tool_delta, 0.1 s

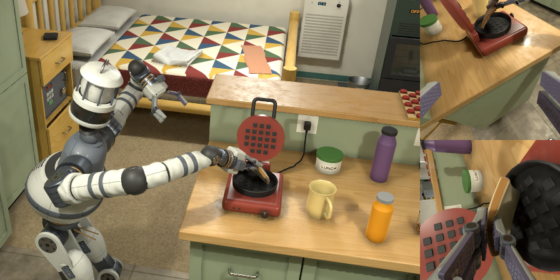R 208 1026 1631, 71 45 53, -37 89 -27, 6. L -92 947 1865, 68 60 -42, -61 15 -78, 120. Camera 2079, 2 50 87, 100 -5 0

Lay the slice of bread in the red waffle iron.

R500524504494500500502 L500500500
